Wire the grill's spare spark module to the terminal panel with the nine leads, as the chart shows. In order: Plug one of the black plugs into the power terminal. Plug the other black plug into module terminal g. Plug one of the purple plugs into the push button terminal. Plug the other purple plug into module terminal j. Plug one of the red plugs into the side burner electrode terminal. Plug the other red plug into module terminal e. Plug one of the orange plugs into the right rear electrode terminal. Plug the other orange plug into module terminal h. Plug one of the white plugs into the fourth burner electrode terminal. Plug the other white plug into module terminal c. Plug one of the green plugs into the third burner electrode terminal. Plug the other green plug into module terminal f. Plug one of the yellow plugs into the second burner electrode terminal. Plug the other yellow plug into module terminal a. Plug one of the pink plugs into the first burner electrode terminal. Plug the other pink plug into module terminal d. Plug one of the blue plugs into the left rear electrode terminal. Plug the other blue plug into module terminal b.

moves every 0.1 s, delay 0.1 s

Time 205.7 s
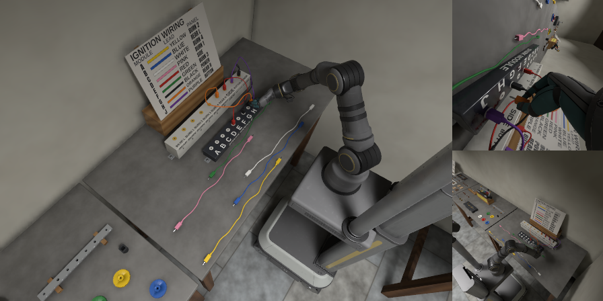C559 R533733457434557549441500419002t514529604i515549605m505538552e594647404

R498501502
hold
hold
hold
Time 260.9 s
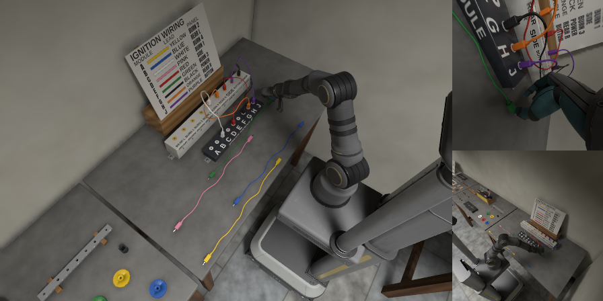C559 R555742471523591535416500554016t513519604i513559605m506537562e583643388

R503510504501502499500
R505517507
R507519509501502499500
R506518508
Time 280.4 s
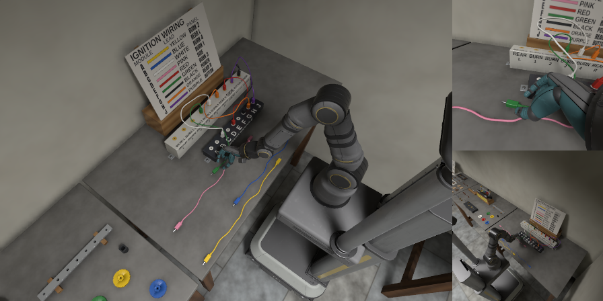C559 R500744383453581465441500580016t513520604i513559605m505537562e572638369

R490517492501501499500
R493513495
R496506498
hold
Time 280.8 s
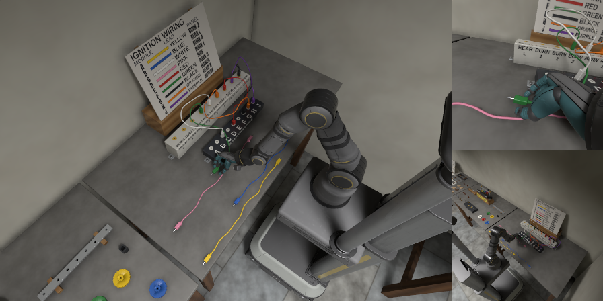C559 R496750380453582466442500581016t513520604i513559605m505537562e566642369

R500500500
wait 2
Rt500503500i500498500
Rt500505500i500496500
hold
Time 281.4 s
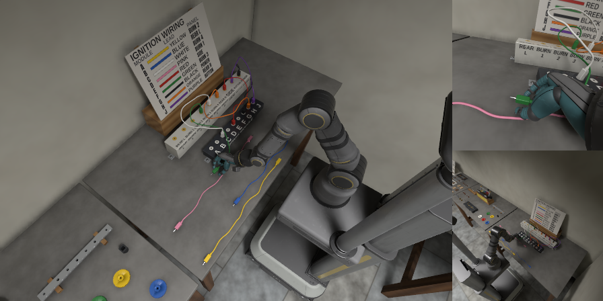C559 R496751379453582467442500581015t513520604i513559605m505537562e565642369

Rt500504500i500496500
Rt500504500i500496500
Ri500496500
Rt500504500i500496500
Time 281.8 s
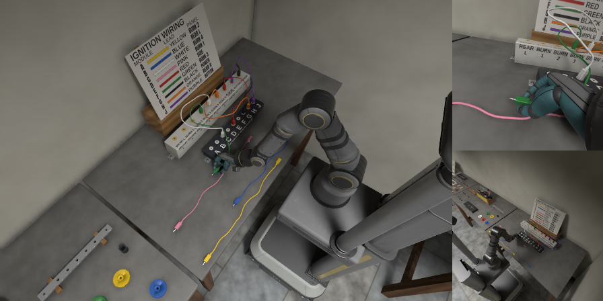C559 R496751379453582467442500581008t513525604i513554605m505537562e565642369

Rt500504500i500496500
Rt500504500i501495500
Rt500504498i501495498
Rt501513495i502487495m500499498
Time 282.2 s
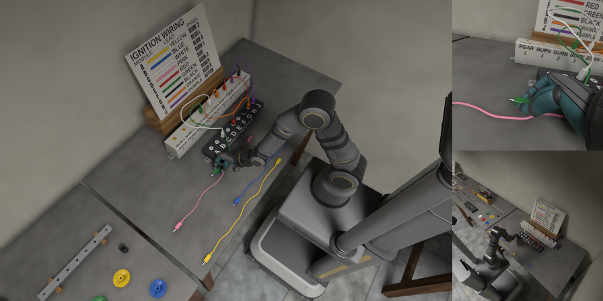C559 R496751379453582467442500581003t513528605i513552606m505537562e565642369

Rt502521490i503479490m500500497
Rt503523490i504479490
Rm500500497
Ri501478489
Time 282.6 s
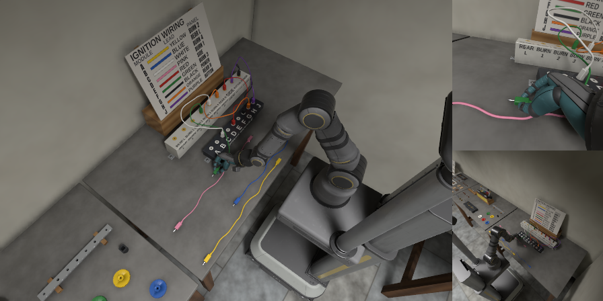C559 R496751379453582467442500581000t512531603i517550605m506537559e565642369

Rt504521491i503478490m500500497
Ri504479490
hold
Rm500500498
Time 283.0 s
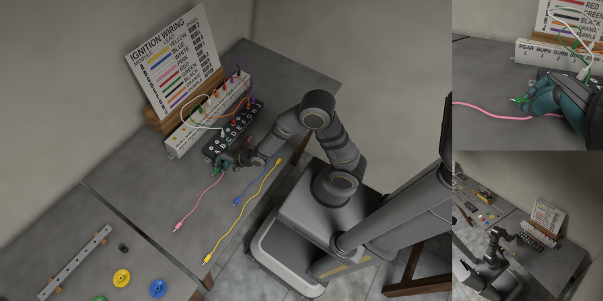C559 R496751379453582467442500581001t513530604i513550605m506537556e565642369

R500499501
R501495501
R502490502m500501498
R503485503501498500500
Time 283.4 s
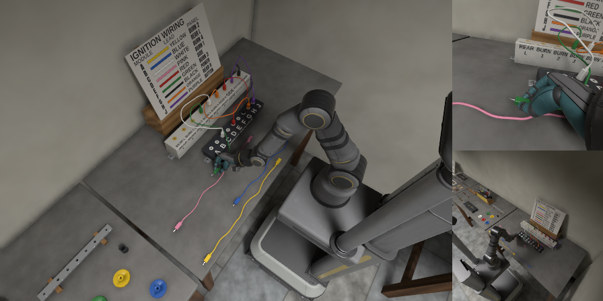C559 R496751379453582467442500581001t513530604i513550605m506537555e565642369

R505481505503496500500
R506479508506493500500
R508480510509490500500
R509484513511488499500
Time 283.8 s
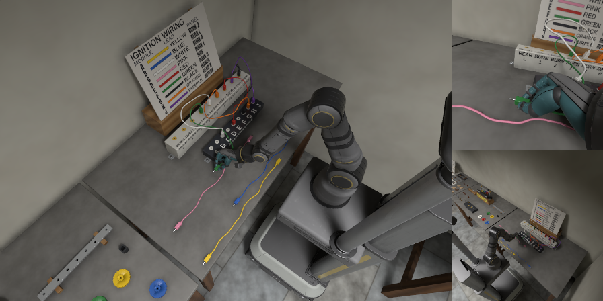C559 R497744381455583467438497579001t513530604i513550605m506538553e571638367

R509488514513485499500
R509490514514484499500
R509491514514483499500
R509491514514484500500
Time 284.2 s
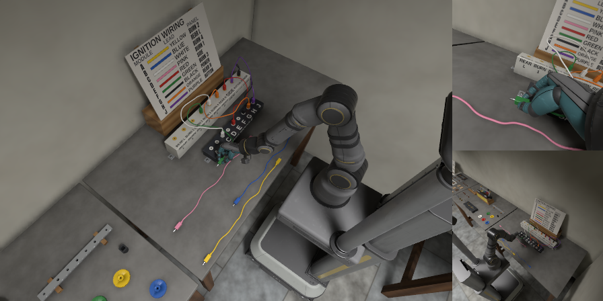C559 R501739385461588474425486565001t513530604i513549605m506538553e576635367

R509491514514484500500
R510491513515484499500
R510491513515483499500
R510492514514483499500
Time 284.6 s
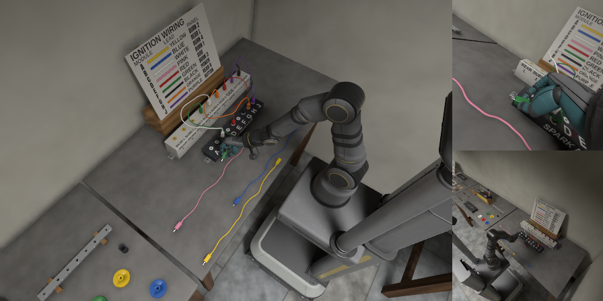C559 R504736391466592483414477545001t513530604i513549605m506538553e580634368

R509492514514483499500
R509491514514484499500
R510491514515484499500
R510492514514484500500
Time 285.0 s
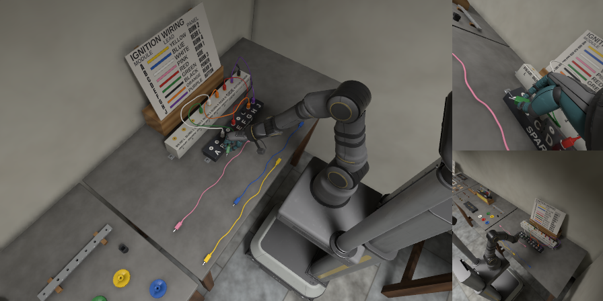C559 R508733396469595493407472521001t513530604i513549605m506538553e583633368

R511492514515484500500
R511493514515484500500
R512494515516485500500
R513496517516486501500
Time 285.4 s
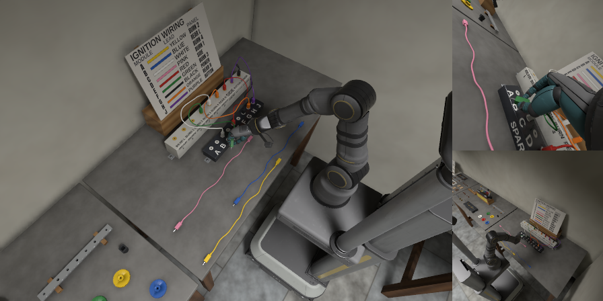C559 R512730401470595505405470496001t514530604i513549605m506538553e586633368

R514497518517486503500
R515497519517487503500
R516498519517487503500
R516498519517488503500
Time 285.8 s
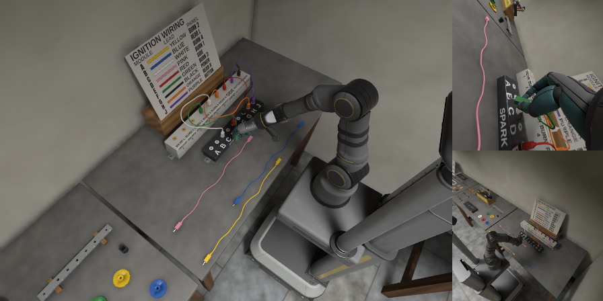C559 R516729408465592519408471473001t514530604i513549605m506538553e587633370

R516499519517487504500
R516499519518487504500
R516499520518487504500
R516498520518488503500
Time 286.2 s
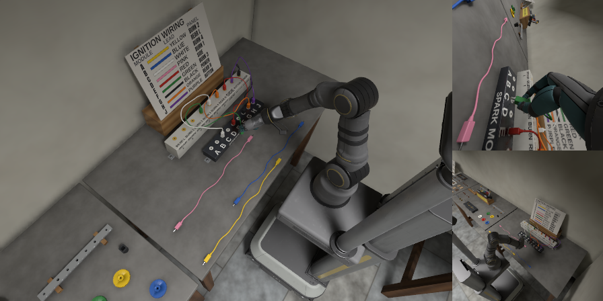C559 R522728415456584532416475452001t514530604i513549605m506538553e588633372

R516498520517488503500
R516498519517487503500
R516499520517487504500
R515500520517488504500
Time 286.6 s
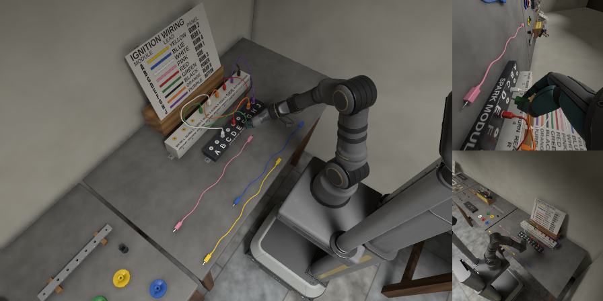C559 R527727421448575542424482437001t514530604i513549605m506538553e588634376

R512500521516489503500
R505502521514490503500
R497505522511492502500
R486510524507495501500
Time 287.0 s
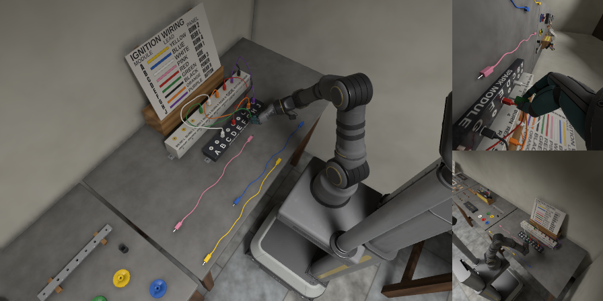C559 R532727430437562548437495423001t514530604i513549605m506538553e588637381

R478512524504497501500
R475513521
R477512517
R483509512e487512510
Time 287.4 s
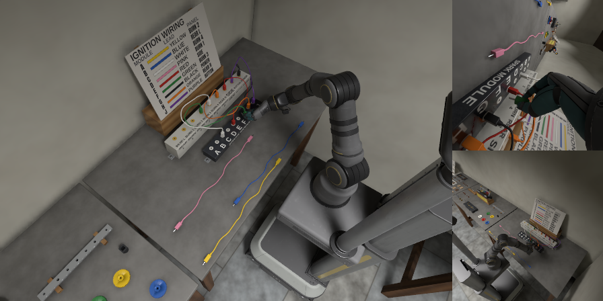C559 R525731438434557548441500419001t514530604i513549605m506538553e584643388

R490507508
R495504504
R498501502
hold
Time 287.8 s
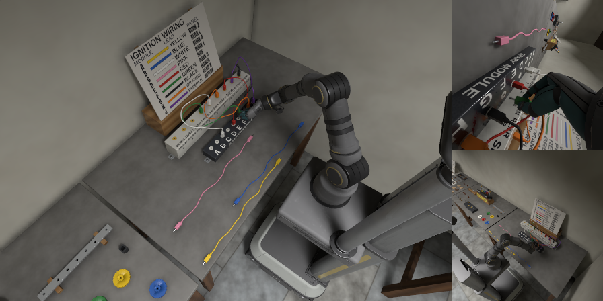C559 R520734441434557548441500419001t514530604i513549605m506538553e580646391

hold
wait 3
R500502501496500500500
R500504501491500500500
R500505502
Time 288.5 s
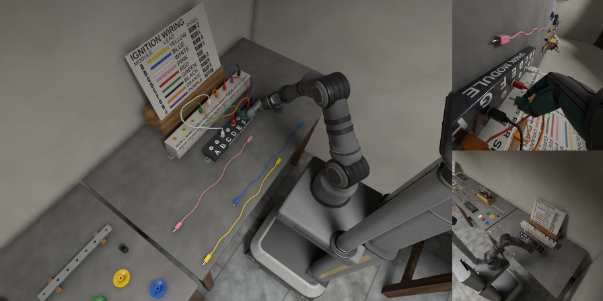C559 R520734442434558548441499419001t514530604i513549605m506538553e580647392

R500504501
R500504500499500500500
R499504500
R499505500
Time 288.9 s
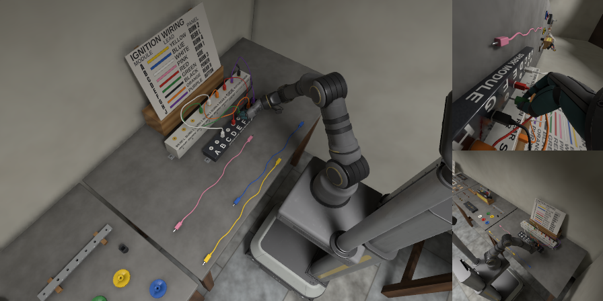C559 R520736442434561544441493420001t514530604i513549605m506538553e580649394

R500506500
R500507500
R500507500
R500508501
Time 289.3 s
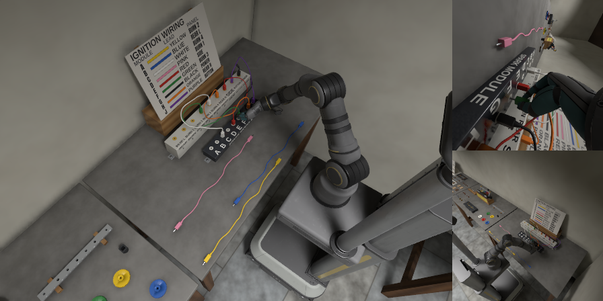C559 R520738442434561543441493420001t514530604i513549605m506538553e579650395

R500508501
R500506501
hold
hold
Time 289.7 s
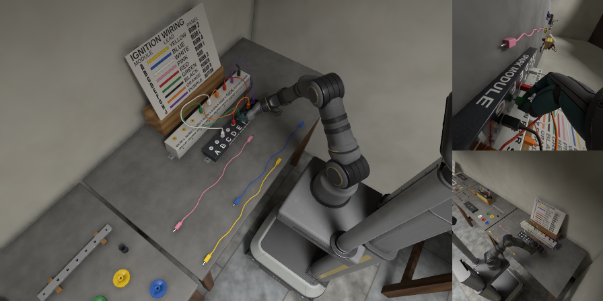C559 R520740442433561543441493419001t513530604i513550605m506538553e579651396

R500501500t502516494i503484493
R500499500t501506498i501494498
R500498500t500499500i500501500
R500497500t500499500i500501500
R499493501t500498500i500501500
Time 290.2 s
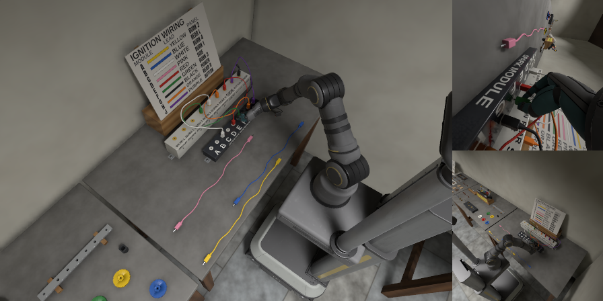C559 R520739442434561543441493420003t513529604i513551605m506538553e579651395

R498488502t500498500i500502500
R498486502t500498500
R498487501
R499491501t500498500m500500502
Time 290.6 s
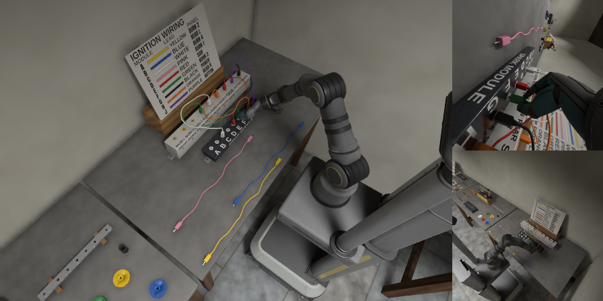C559 R520736442434561543441493420006t513527604i513553605m506538553e579649394

Rt500498500i500501500m500499505
Rm500499504
Rm500499505
Rt500499500m500501503
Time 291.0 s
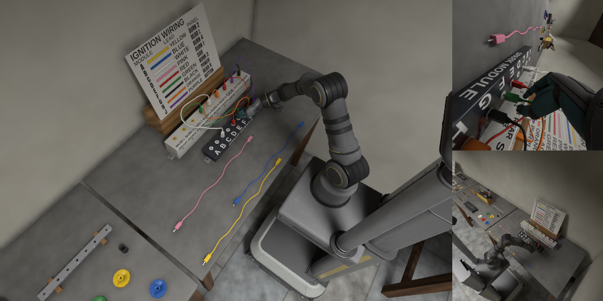C559 R519734442434561543441493420009t512525604i513554605m506537557e580648393

Rm499501503
Rm500500502
hold
R499501500m500500501
Rm500500501
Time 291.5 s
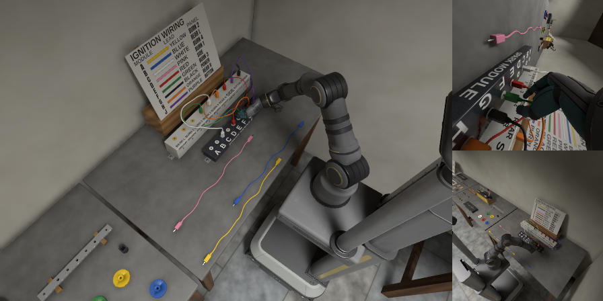C559 R519734442434561543441493420009t512524604i513555605m506537561e580648393

hold
hold
Rt501502500i500498500m500499501
Rt501504500i500496500
hold
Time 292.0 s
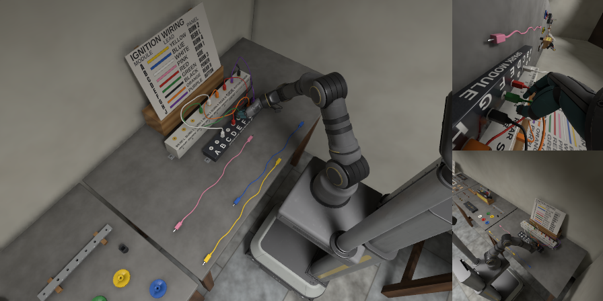C559 R519734442434561543441493420008t513525604i513554605m506537562e579648393

Ri500496500
Rt499503500i500496500
Ri500496500
Rt500503500i501496500
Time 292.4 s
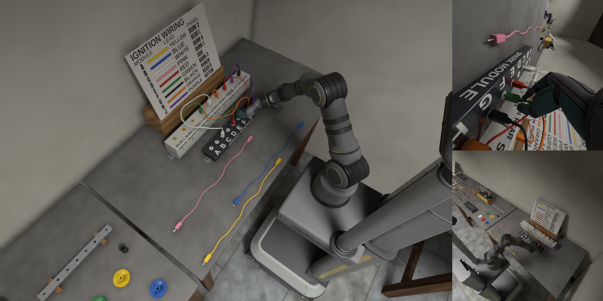C559 R519734442434561543441493420001t513528604i513549605m506536562e579648393

Rt500503500i500496500
Rt500503501i500495500
Rt500503501i500500499
Rt501504499i501494498
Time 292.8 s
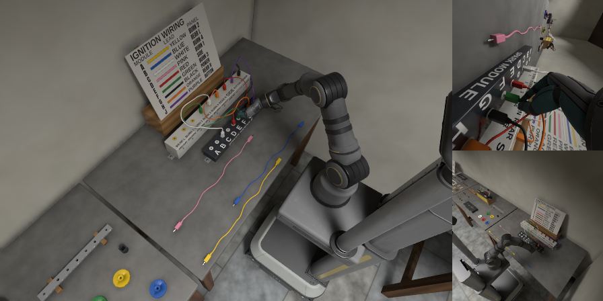C559 R519734442434561543441493420000t512531605i513546606m506536562e579648393

Rt501509497i502489497m500500498
Rt501510496i502488496m500500497
R501502500
R502505500t501509498i501491497m500500497
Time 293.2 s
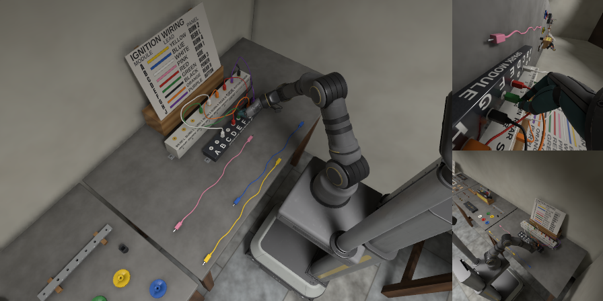C559 R519734442434561543441493420000t512531605i514543605m506536560e579648393

R502509501t501511497i501491497m500500497
R502511502t502513496i502489496
R502513502t503514495i502486494m500500497
R503513502t504515495i503484494
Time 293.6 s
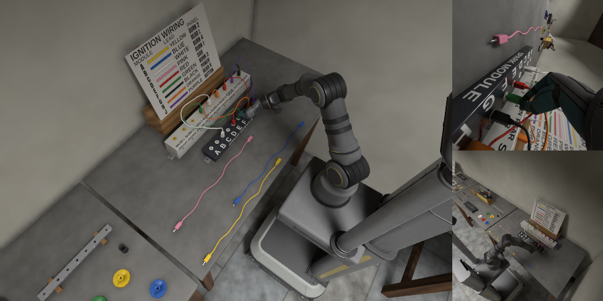C559 R519735442433560543441493419000t510533604i514544606m506536557e579649394

R504514501t504516494i501482492m500500497
R506517501t504517493i499481491
R505516502m500501498
R504516502
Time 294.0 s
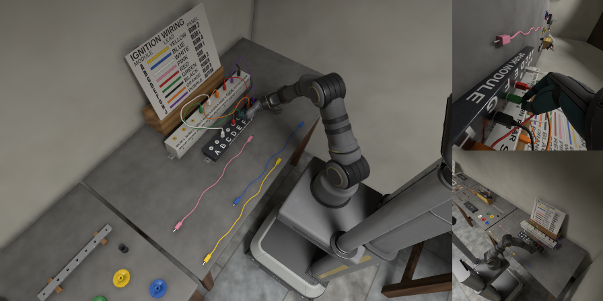C559 R519737442432559543441492419000t506534604i514545606m506536554e579650395

Rm500501499
hold
R502509501
R501502501
R501498501
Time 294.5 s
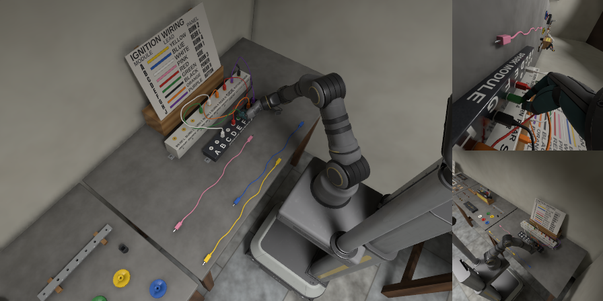C559 R519737442432559543442492419000t506535603i514545606m506538553e579650395

R501495500
hold
hold
hold
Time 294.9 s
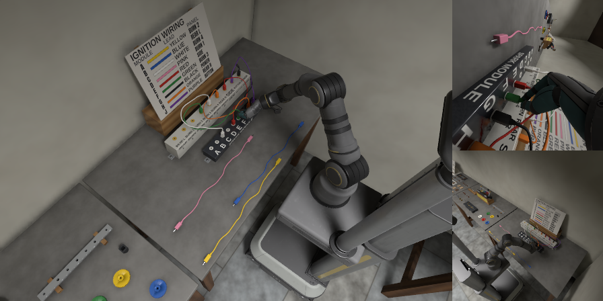C559 R519736442434561543441493420000t509535604i514544606m506538553e579649394

R501499500
hold
hold
hold
hold
R500499500
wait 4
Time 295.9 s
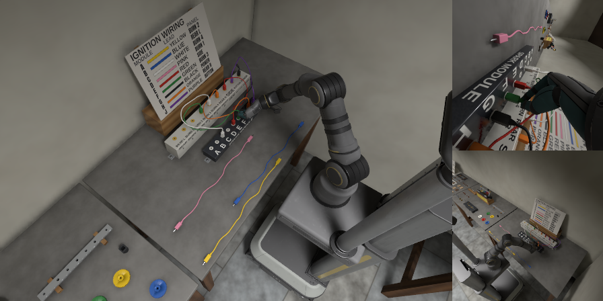C559 R519736442434561543441493420000t509535603i514543605m506538553e579649394

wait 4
Rt505513495i502484493
R503498500t505503499i501496498m500499504
R504497500t504490501i498510500m500498506
Rt503485501i498516500m500500506
Rt503484500i498517499m500500505
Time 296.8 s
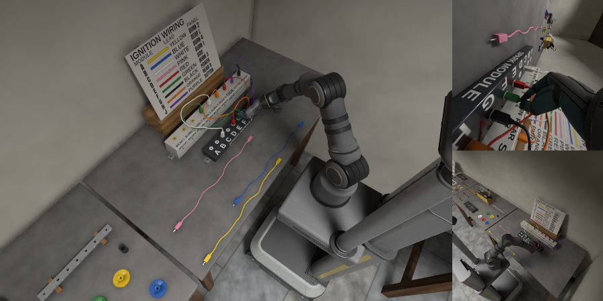C559 R519735442434561543441493420000t511531604i514547605m506536557e579649394

Rt501491500i499511499m500500502
Ri499503500m500500502
Rm500500502
R501499499
R502498499t500501500i500499500
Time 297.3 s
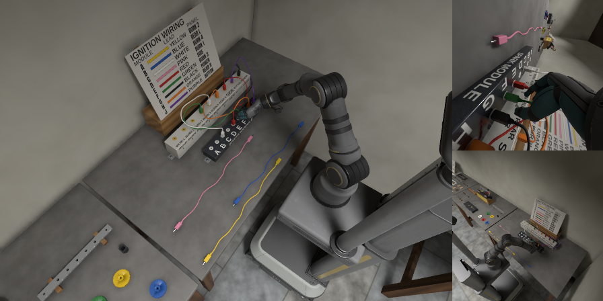C559 R520735442434561543441493420017t513519604i513560605m506536561e579649393

R505494497
R510490494
R516484488
R524478483
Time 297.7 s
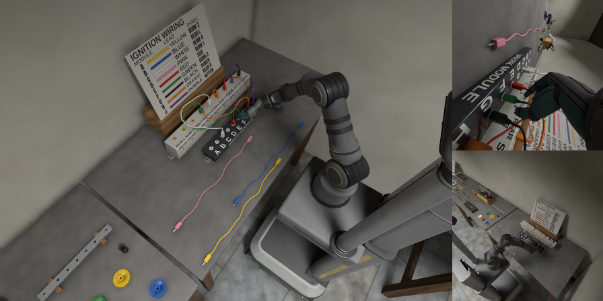C559 R521733441434561543441493420016t513519604i513559605m506536562e581647392

R526474477498500500500
R523474472496501499500
R513478466493503499500
R500484462489505498500
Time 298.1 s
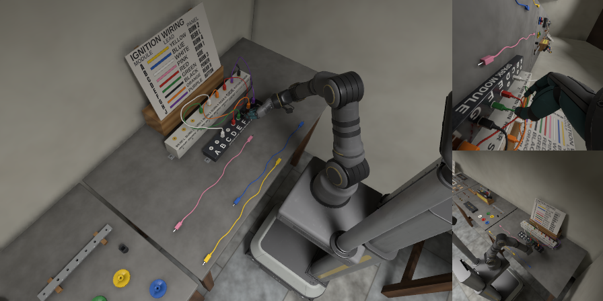C559 R530725433434562543440492420015t513520604i513559605m506536562e586639383

R486491458486507498500
R474496456483508497500
R468500455481509497500
R465501454480509497500
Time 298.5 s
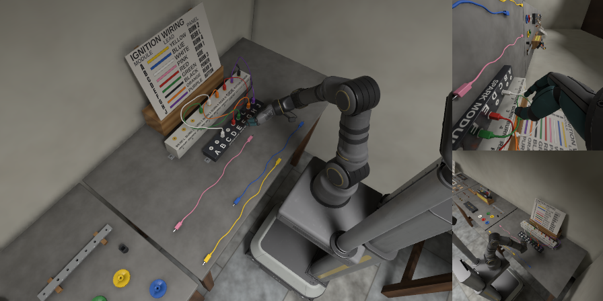C559 R527721419439570538434482428015t513520604i513559605m506536562e590633373

R465502454480509497500
R465502454480509497500
R465501454480510497500
R466501454480510497500
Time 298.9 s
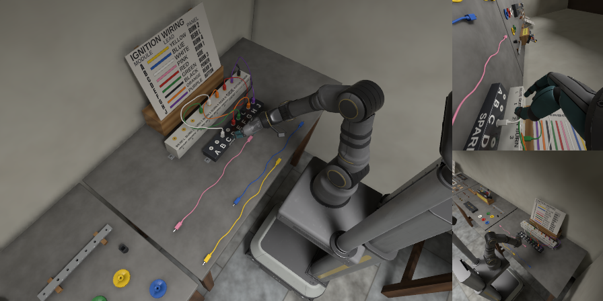C559 R515722401446580526425468442015t513520604i513559605m506536562e589631367

R466502455480510497500
R466502455480509497500
R465502455480509497500
R466502455481510497500
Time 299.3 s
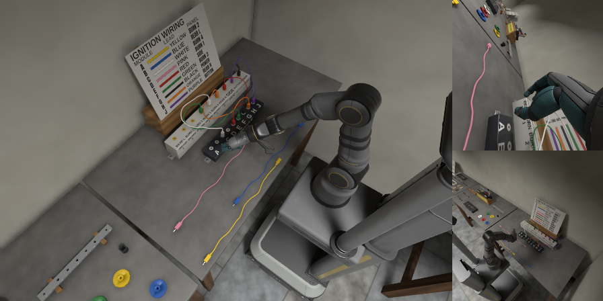C559 R504723386452587513418460459015t513520604i513559605m506536562e586631363

R466502455481510497500
R467502455481510497500
R471503455480510497500
R478505456481510497500
